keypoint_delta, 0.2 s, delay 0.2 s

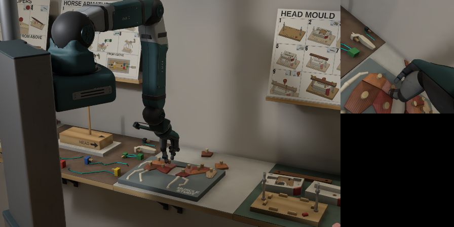R -17 771 1809, -2 100 1, 59 1 81, 9, tips 15 29 124, 15 65 125, 7 43 73. Camera 820, -1 31 95, 100 2 0

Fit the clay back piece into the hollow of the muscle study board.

R536488530498499497504499504t500500500i500499500m500501501
